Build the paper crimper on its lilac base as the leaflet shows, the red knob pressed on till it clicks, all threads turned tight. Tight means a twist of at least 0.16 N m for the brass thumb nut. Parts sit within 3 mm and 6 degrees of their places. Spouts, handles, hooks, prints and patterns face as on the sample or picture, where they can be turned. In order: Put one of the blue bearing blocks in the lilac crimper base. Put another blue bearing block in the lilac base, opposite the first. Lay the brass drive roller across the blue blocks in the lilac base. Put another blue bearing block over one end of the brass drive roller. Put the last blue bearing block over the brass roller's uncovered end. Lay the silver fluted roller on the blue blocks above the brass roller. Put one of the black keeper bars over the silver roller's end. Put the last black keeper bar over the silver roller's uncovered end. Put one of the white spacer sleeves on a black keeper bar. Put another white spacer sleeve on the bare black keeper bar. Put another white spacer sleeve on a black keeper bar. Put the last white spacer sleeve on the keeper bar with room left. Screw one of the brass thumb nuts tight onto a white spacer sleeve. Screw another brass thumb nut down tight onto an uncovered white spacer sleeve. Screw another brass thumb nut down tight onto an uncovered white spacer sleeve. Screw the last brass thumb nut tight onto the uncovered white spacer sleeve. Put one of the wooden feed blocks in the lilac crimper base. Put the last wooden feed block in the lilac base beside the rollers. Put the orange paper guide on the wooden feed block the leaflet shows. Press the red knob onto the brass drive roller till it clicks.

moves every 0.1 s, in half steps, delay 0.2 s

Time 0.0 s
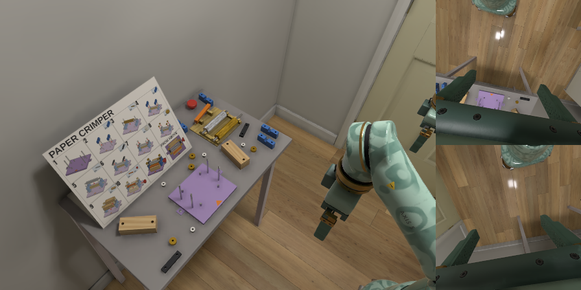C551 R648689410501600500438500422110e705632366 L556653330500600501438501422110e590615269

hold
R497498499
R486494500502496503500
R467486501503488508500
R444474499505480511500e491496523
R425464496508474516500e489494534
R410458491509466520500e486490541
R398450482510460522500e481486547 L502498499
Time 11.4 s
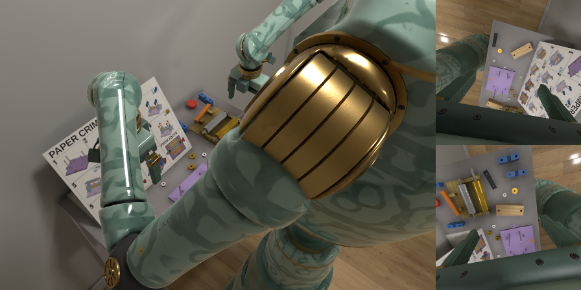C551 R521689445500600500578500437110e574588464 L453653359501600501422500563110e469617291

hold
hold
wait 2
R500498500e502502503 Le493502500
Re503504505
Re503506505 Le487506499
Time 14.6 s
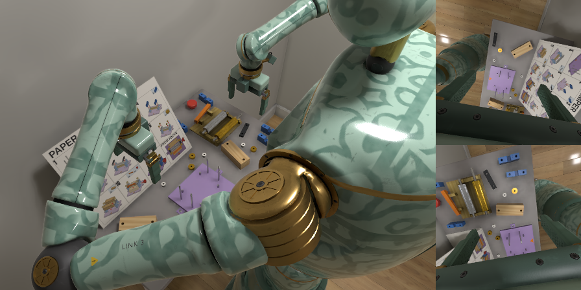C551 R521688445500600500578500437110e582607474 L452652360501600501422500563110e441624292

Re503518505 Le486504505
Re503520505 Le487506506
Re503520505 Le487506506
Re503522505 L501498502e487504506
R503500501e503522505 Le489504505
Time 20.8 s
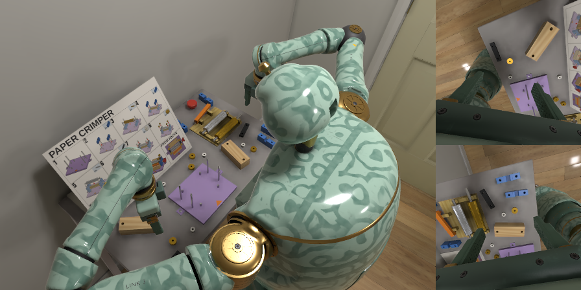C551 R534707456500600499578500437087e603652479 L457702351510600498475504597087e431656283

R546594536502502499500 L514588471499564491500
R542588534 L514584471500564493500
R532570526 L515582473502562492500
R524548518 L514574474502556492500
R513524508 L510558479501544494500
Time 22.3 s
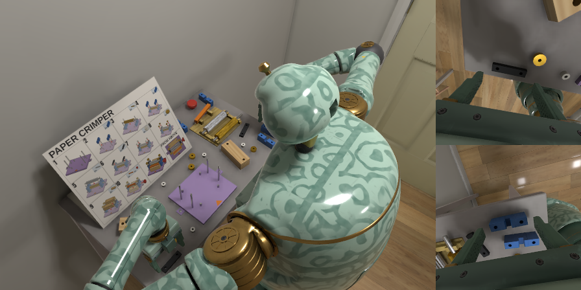C551 R550741467501600500577499437087e617662473 L464738340516598487564500577087e436677277

R500516500
hold
hold
R500500500500498500474
hold
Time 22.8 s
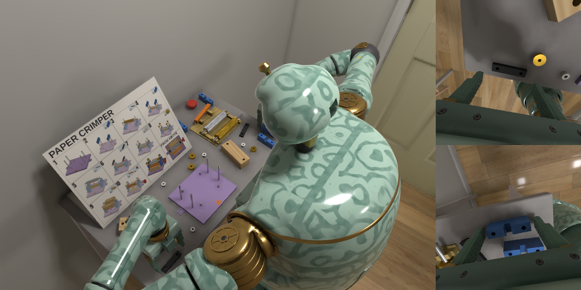C551 R549745467501600500577499437087e615663474 L464738340516598487564500577087e436677277

hold
hold
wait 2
R500478500
R497454495
R480442477
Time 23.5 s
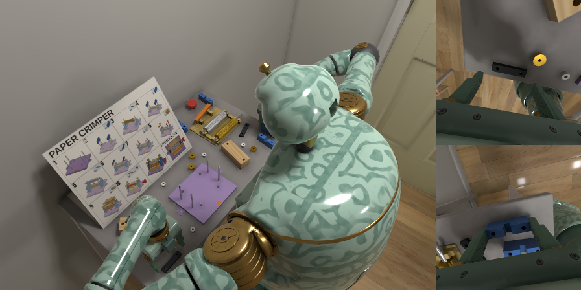C551 R549744467501600500578499437072e616663474 L464738340516598487564500577087e436677277

R458442459
R437454443e428490532
R430466432
R426470427
R425472425
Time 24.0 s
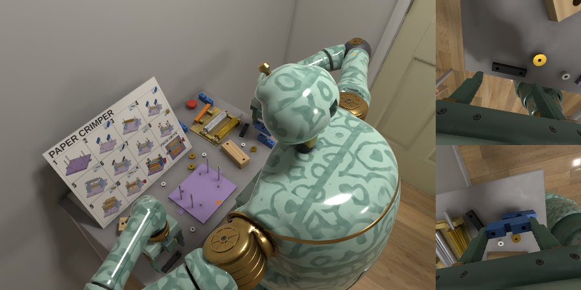C551 R539732458501600501578500437072e609661477 L464738340516598487564500577087e436677277

R425472428498502501500
R425474428
R425474428
R425472425
R425472428
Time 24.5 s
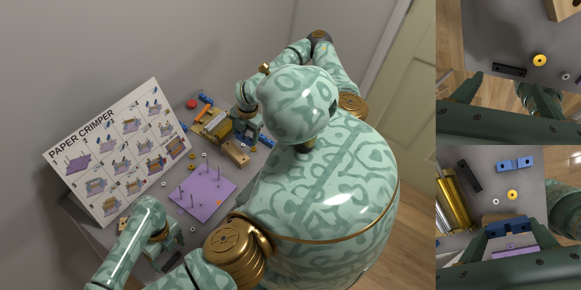C551 R517724437501600500577499436072e572656482 L464738340516598487564500577087e436677277

R425472428
R430474432
R435476436
R449480450
R465486466
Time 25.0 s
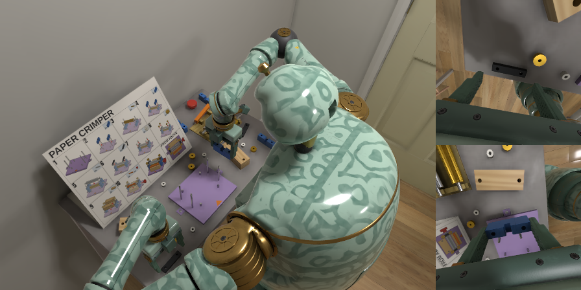C551 R500718421501600500577499437072e548651476 L464738340516598487564500577087e436677277

R483494482
hold
hold
R501498502
R501500502
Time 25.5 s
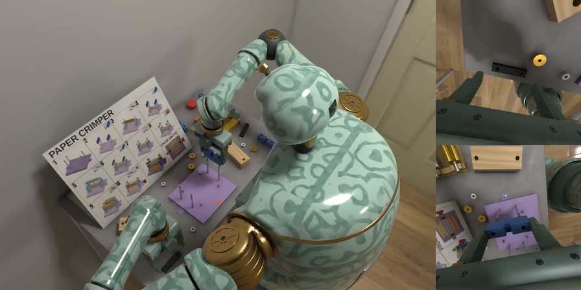C551 R494716414500600500577500436072e538648470 L464738340516598487564500577087e436677277

R500512500
R500524500
R498526501
R500522500
R500520500
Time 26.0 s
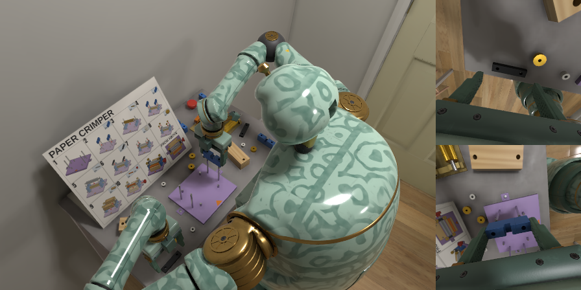C551 R493719415501600500577499436072e538650470 L464738340516598487564500577087e436677277

R502518499
R500516500
R502514499
hold
hold
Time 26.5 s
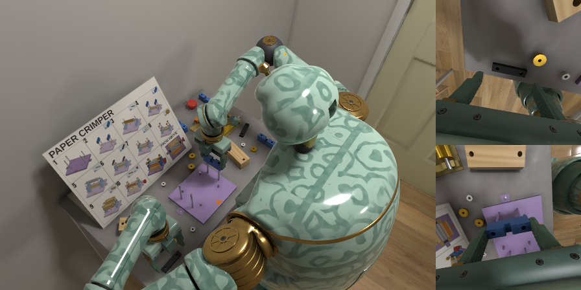C551 R493725415501600500577499437072e537655470 L464738340516598487564500577087e436677277

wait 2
R500522500
R500546500
R502564499
R503570501
R503560501
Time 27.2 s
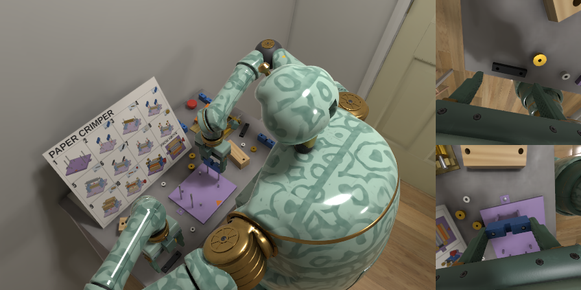C551 R493730415501600500577499436072e537658470 L464738340516598487564500577087e436677277

R500542500
R500520500
R500506500
hold
hold
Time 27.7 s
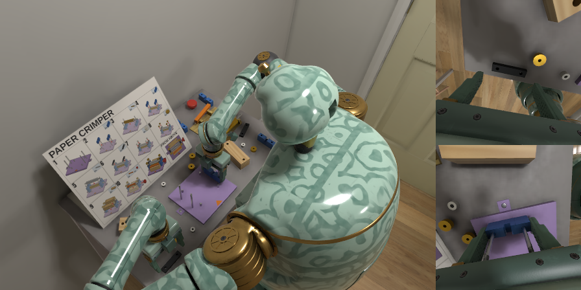C551 R493743415501600500577500437072e537667469 L464738340516598487564500577087e436677277

R502500499500498500510
hold
hold
hold
R502486503
R503464508
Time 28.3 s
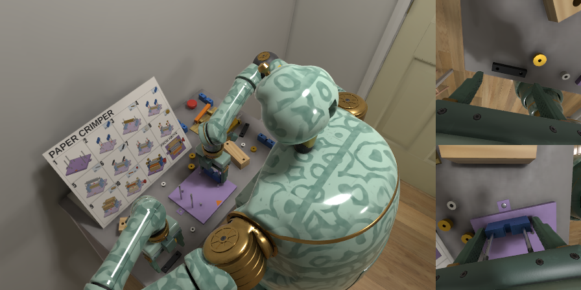C551 R494743415501600500578500437082e537668469 L464738340516598487564500577087e436677277

R516456530500502500500
R534464564
R543474592500504500500
R536482603
R519490606502504499504
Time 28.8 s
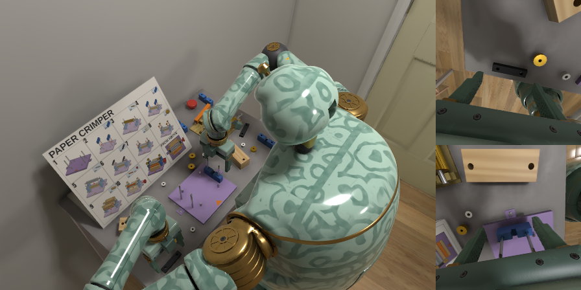C551 R498735424500600500577500436082e544662473 L463738339516598487564500577087e436677277

R494498608502504499500
R477504612
R474508614500504500500
R474508614
R474508612
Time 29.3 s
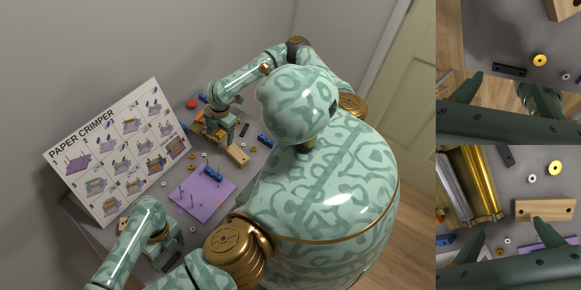C551 R498734456501600500575499434086e563662481 L464738340516598487564500577087e436677277

R474508612503504501500
R473508613
R473508613501504502500
R473508613
R473506610503504501500
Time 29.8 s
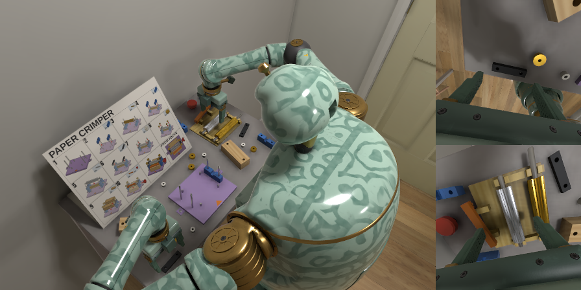C551 R492736485501600499573499432086e561665480 L464738340516598487564500577087e436677277

R474508607
R477506591503502501500
R483506567
R488502539503502501500
R494500516
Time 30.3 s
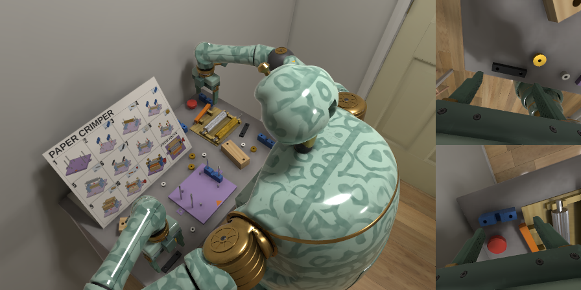C551 R487738509501600499572499430086e550669476 L464738340516598487564500577087e436677277

hold
hold
hold
hold
R499498498
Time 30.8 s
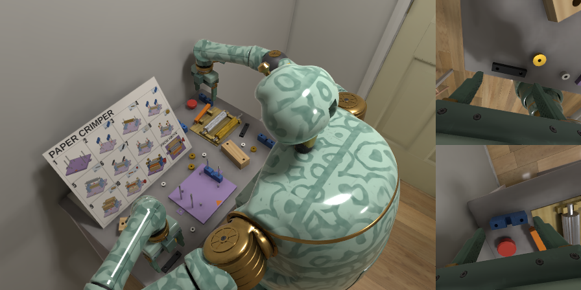C551 R486738512501600500571499430086e545670473 L464738340516598487564500577087e436677277

hold
R499498498
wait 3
R503514498498500501500
R504530499
R504536499
R503530501
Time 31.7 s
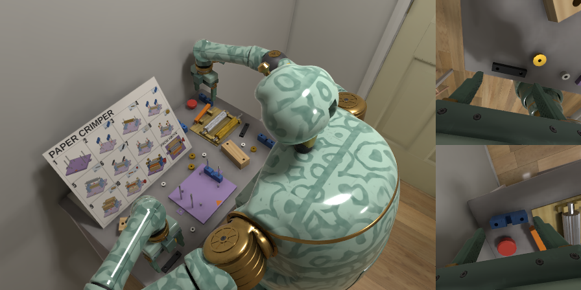C551 R486740512501600500571499429086e544672473 L464738340516598487564500577087e436677277

R502518499
hold
R500498500
R500498500501500502474
hold
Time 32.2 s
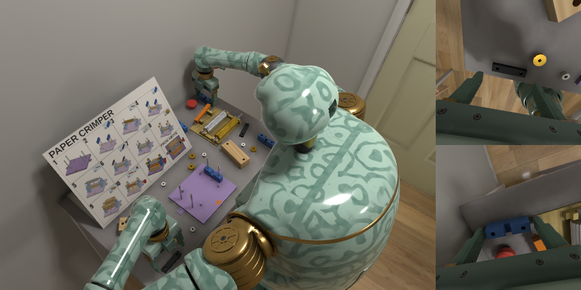C551 R486746512501600499571499430086e543674472 L464738340516598487564500577087e436677277

hold
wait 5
R503498501
hold
hold
hold
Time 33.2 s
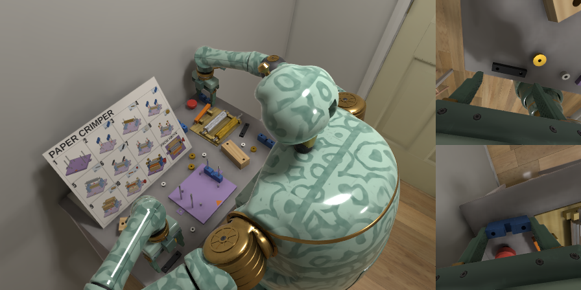C551 R486746512500600500571500430072e544674472 L464738340516598487564500577087e436677277

R500476500
R499450496
R498426479e526454521
R497422456
R496440426
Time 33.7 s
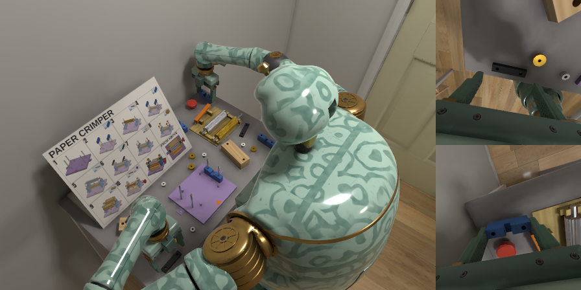C551 R486737511500600500571500430072e547669475 L464738340516598487564500577087e436677277

R492466402499498498500
R491482390
R489484387497496499500
R489486387
R489486387e488480496
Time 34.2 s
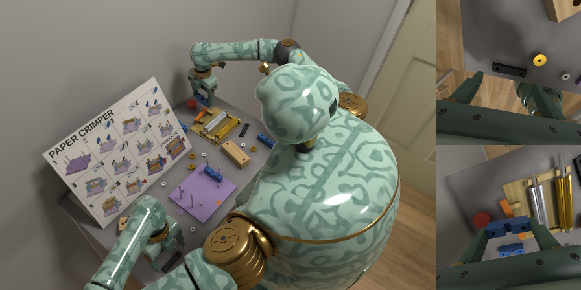C551 R483727487500600501572501431072e555662478 L464738340516598487564500577087e436677277

R489488387499498498500e478478493
R489486387499496498500
R487486385
R489484387
R489486387498498501500
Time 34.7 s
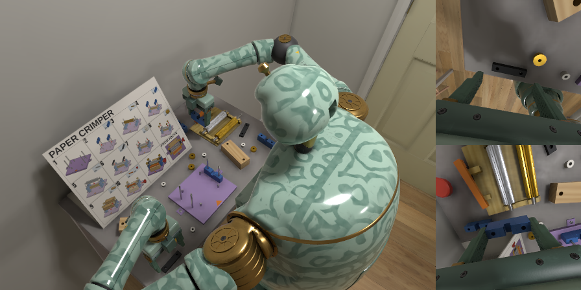C551 R480724458500600501574500432072e549657476 L464738340516598487564500577087e436677277

R489486387498496501500
R490486389
R490486389499498498500
R488486390500498500500
R488484390500496500500
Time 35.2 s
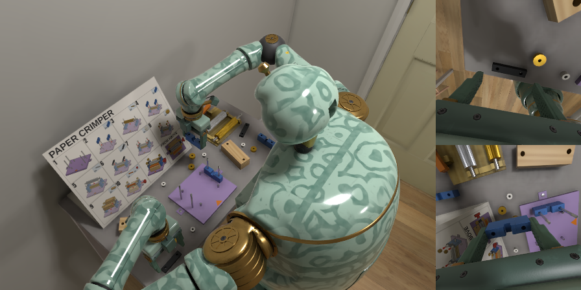C551 R477720429500600500575500434072e536652469 L464738340516598487564500577087e436677277

R488484390
R490486389498498501500
R489486394498498501500
R490486403
R493490422
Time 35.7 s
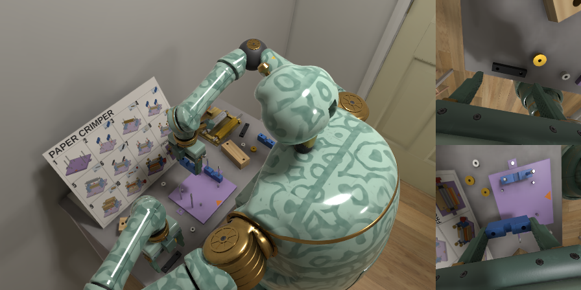C551 R474717403500600501576500435072e523648457 L464738340516598487564500577087e436677277

R496492447498498501500
R499496474
hold
R500498500
R500498500
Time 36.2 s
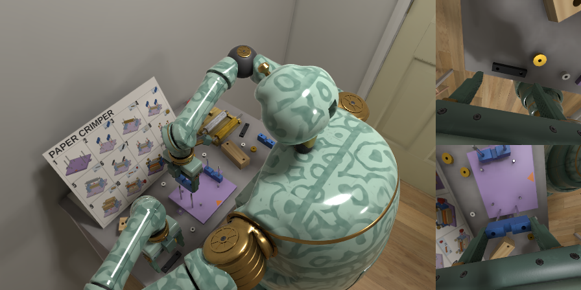C551 R472715388500600500577500436072e515646446 L464738340516598487564500577087e436677277

R500500500
R499512498
R496524498
R496530498502498499500
R499528498
R502522499
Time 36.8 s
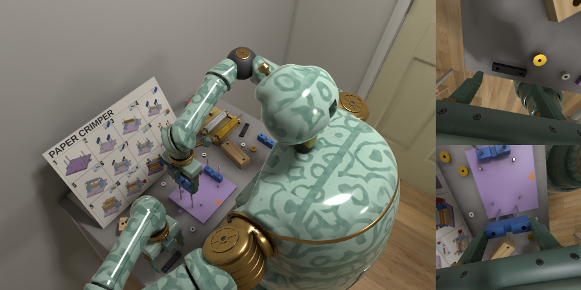C551 R471718388500600500577500436072e514649445 L464738340516598487564500577087e436677277

R502516499
R502516499
R500514500
R501508502
hold
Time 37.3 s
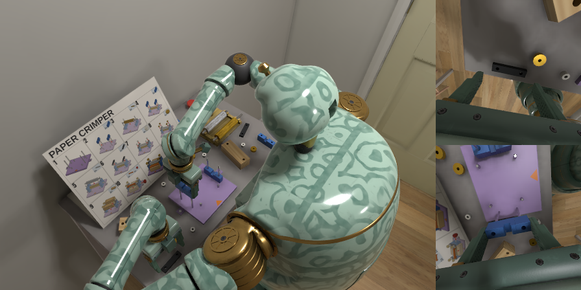C551 R471724388500600500578500437072e513652444 L464738340516598487564500577087e436677277

hold
R501498502
R499492503
hold
R500498500
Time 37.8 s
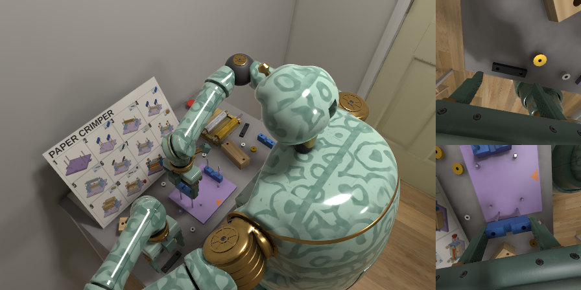C551 R471724388500600500578500437072e513652445 L464738340516598487564500577087e436677277

R502506499
R502510499
R502508499
hold
hold
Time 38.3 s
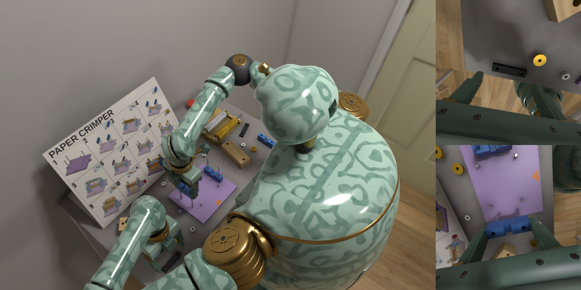C551 R471725388500600500578500437072e513652444 L464738340516598487564500577087e436677277

R500498500
R500502500
R500520500
R502544499
R500564500
R500572500
R502560499498500501500
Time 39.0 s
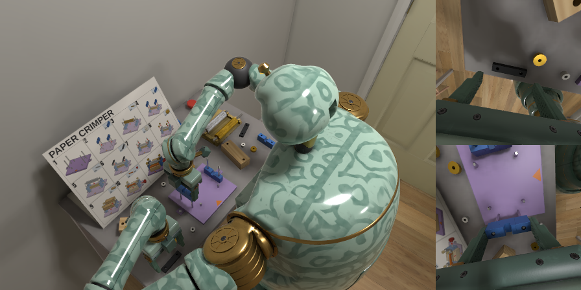C551 R471731388501600500578500437072e512658444 L464738340516598487564500577087e436677277

R502540499
R502520499
hold
hold
R500500500500500500510
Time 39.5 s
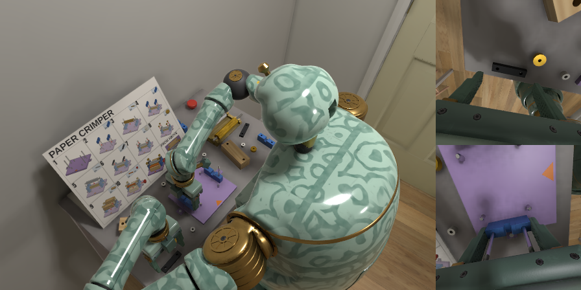C551 R471743388500600500577500437072e512665443 L464738340516598487564500577087e436677277

hold
hold
hold
R502494499
R503476501
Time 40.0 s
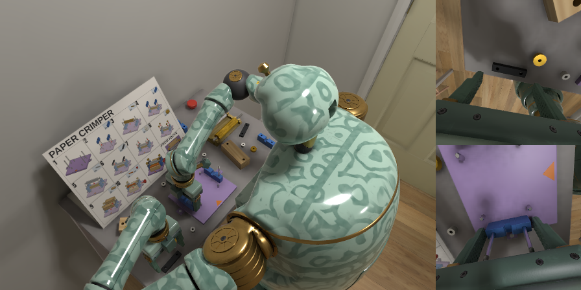C551 R471743388500600500578500437082e512665443 L464738340516598487564500577087e436677277

R501452502
R500422500
R502404503
R510404525
R519416550500500500460
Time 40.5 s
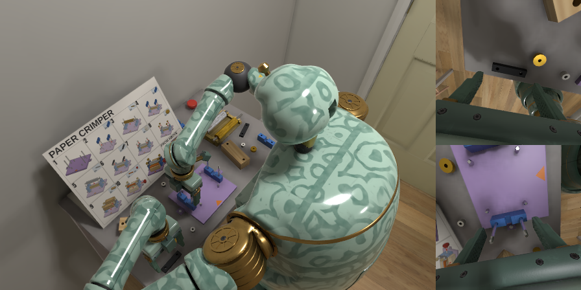C551 R471728388500600500578500437082e513655445 L464738340516598487564500577087e436677277

R532446575
R540476594
R542502602
R542514602
R544526601
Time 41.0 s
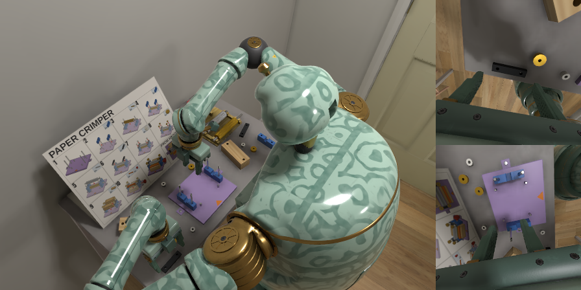C551 R479716408499600499578500437042e527647461 L464738340516598487564500577087e436677277

R545532598
R546534597
R545532598
R545532598
R543534596
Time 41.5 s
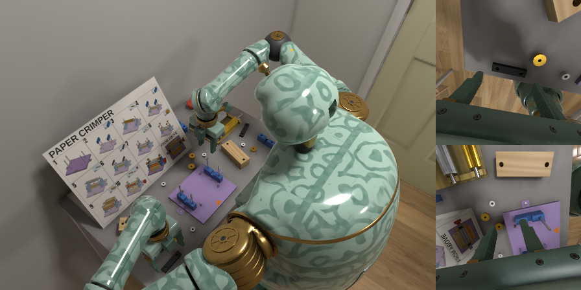C551 R491724434499600499578500437042e548654476 L464738340516598487564500577087e436677277

R543534596
R543532596
R541530593
R537530586
R529524567
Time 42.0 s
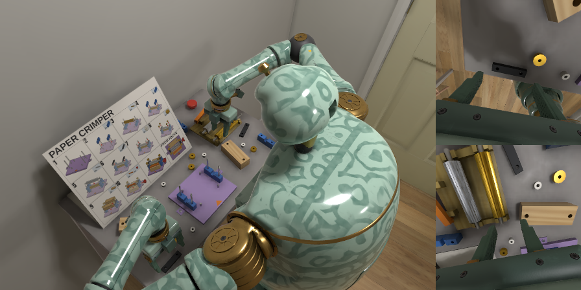C551 R502733459500600499578500437042e569660482 L464738340516598487564500577087e436677277

R520516544
R510506522
R503500508502500499500
hold
hold
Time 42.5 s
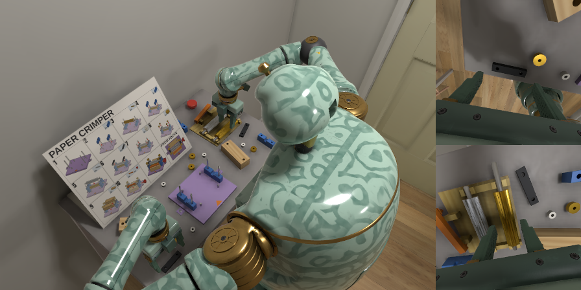C551 R507737469500600499578500437042e575663482 L464738340516598487564500577087e436677277

R502520499
R502538499500502500500
R502546499
R500536500
R502522499
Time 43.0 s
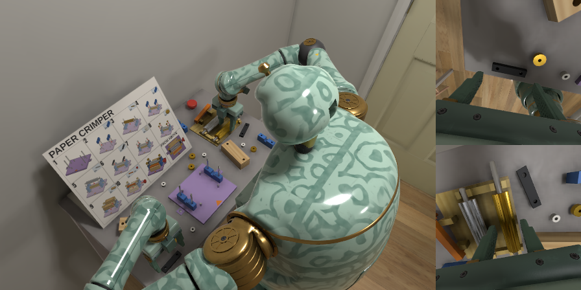C551 R507743469501600500577499436042e574666482 L464738340516598487564500577087e436677277

hold
hold
R500498500501500502474
hold
R502500499500500500500
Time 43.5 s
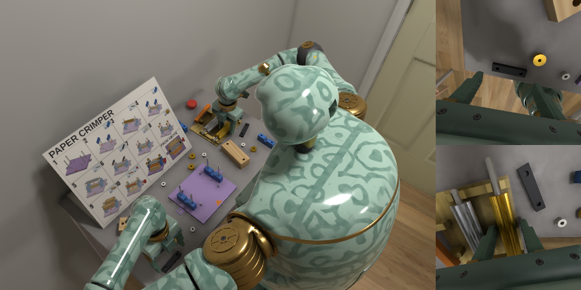C551 R507746469500600500577500436028e574667482 L464738340516598487564500577087e436677277

hold
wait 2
R501474497
R497450488
R485434460
R473434429
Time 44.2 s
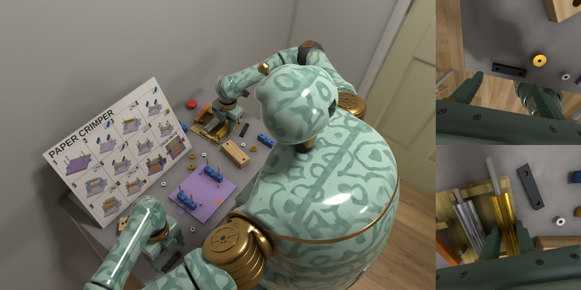C551 R506741468500600500577500436027e574665482 L464738340516598487564500577087e436677277

R467438409
R465444403
R466450400
R465454398
R464460397
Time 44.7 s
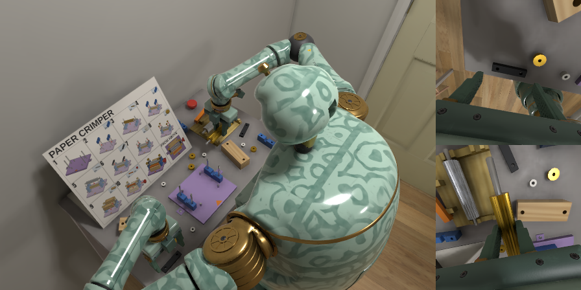C551 R499727449500600500577500436026e564658481 L464738340516598487564500577087e436677277

R464466394
R465476391
R465482391
R463496392
R464512397
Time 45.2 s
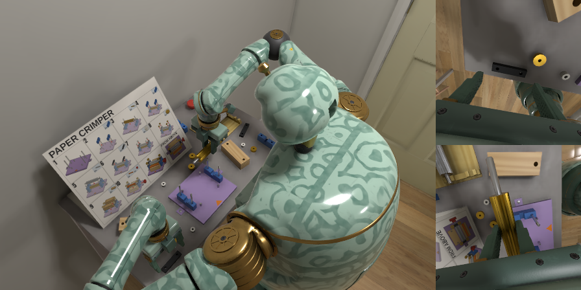C551 R489719419500600501577500436026e537649469 L464738340516598487564500577087e436677277

R474548423
R484574455
R495574482
R499554496
R501528502
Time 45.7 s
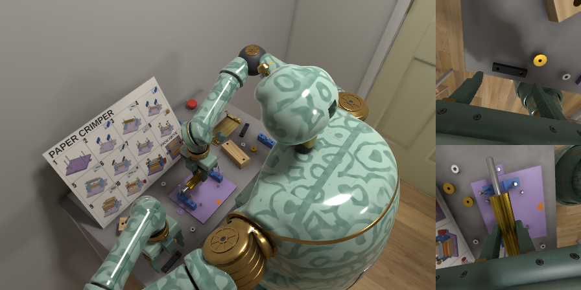C551 R483731401500600500577500436026e523657458 L464738340516598487564500577087e436677277

R501510502
hold
hold
R500510500
R500522500
R502526499
